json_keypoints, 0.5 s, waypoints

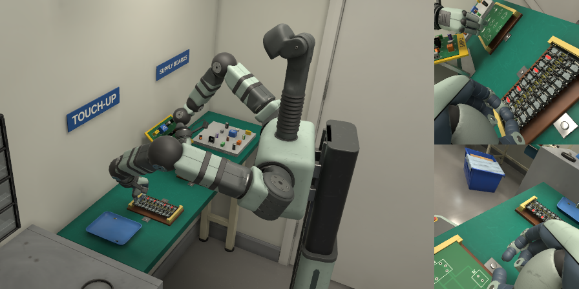R 375 -265 59, -40 2 -92, 6 100 0, 4, tips 14 27 91, 15 51 92, 5 37 62, -8 34 55. L 497 -1 64, -1 0 -100, 21 98 0, 0, tips 15 -32 91, 16 -44 92, 5 -36 57, -8 -35 50. Base. Camera 89 1257 1049, 11 -86 -49, -98 -18 8
{"right": {"points": [422.7, -267.0, 168.9, 373.9, -276.6, 59.0, 375.3, -252.5, 58.9], "thumb": [14.4, 27.3, 90.7], "index": [15.3, 51.4, 92.0], "middle": [5.1, 36.8, 62.0], "ring": [-8.1, 33.6, 55.3]}, "left": {"points": [498.1, -1.6, 184.0, 499.4, 8.6, 64.1, 495.1, -11.0, 64.0], "thumb": [14.7, -31.7, 90.5], "index": [15.8, -44.2, 91.7], "middle": [5.4, -36.4, 57.2], "ring": [-8.3, -35.1, 50.3]}, "base": [0.0, 0.0, 0.000]}

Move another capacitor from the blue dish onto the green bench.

{"right": {"points": [422.7, -267.2, 168.8, 374.0, -276.6, 58.9, 375.3, -253.0, 58.9], "thumb": [14.2, 26.7, 90.4], "index": [15.2, 51.5, 92.0], "middle": [5.0, 36.8, 62.1], "ring": [-8.2, 33.6, 54.9]}, "left": {"points": [488.4, -65.6, 182.4, 483.9, -55.2, 62.5, 490.9, -73.9, 62.3], "thumb": [15.2, -34.7, 89.3], "index": [16.0, -41.7, 90.3], "middle": [5.2, -36.4, 57.5], "ring": [-8.3, -35.1, 50.2]}, "base": [-0.1, 0.0, 0.000]}
